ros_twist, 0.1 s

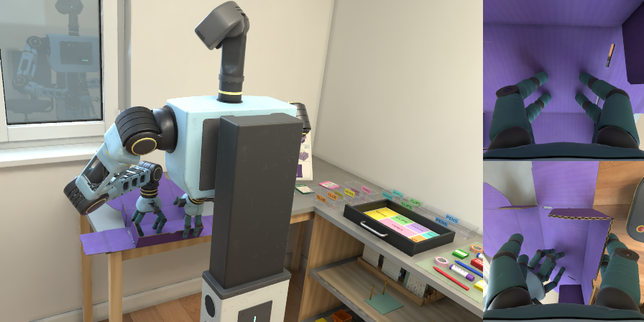R 318 -17 862, 57 0 -82, -82 7 -57, 112, tips 19 -66 131, 19 66 131, -19 67 131, -19 -66 131. L 399 86 797, 0 0 -100, 6 100 0, 44, tips 19 30 131, 19 -30 131, -19 -28 131, -19 27 131. Base. Camera -884 557 1542, 79 -52 -32, -52 -85 9

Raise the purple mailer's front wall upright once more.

right_twist: {linear: {x: 0.056, y: -0.001, z: -0.026}, angular: {x: 0.19, y: 0.74, z: 0.05}}
right_gripper: {position: 0.112}
right_thumb: {thumb_x: 0.000, thumb_y: 0.000, thumb_z: 0.000}
right_index: {index_x: 0.000, index_y: 0.000, index_z: 0.000}
right_middle: {middle_x: 0.000, middle_y: 0.000, middle_z: 0.000}
right_ring: {ring_x: 0.000, ring_y: 0.000, ring_z: 0.000}
left_twist: {linear: {x: 0.000, y: 0.000, z: 0.000}, angular: {x: 0.00, y: 0.00, z: 0.00}}
left_gripper: {position: 0.029}
left_thumb: {thumb_x: 0.000, thumb_y: 0.000, thumb_z: 0.000}
left_index: {index_x: 0.000, index_y: 0.014, index_z: 0.005}
left_middle: {middle_x: 0.000, middle_y: 0.000, middle_z: 0.000}
left_ring: {ring_x: 0.000, ring_y: 0.000, ring_z: 0.000}
cmd_vel: {linear: {x: 0.000, y: 0.000}, angular: {z: 0.00}}
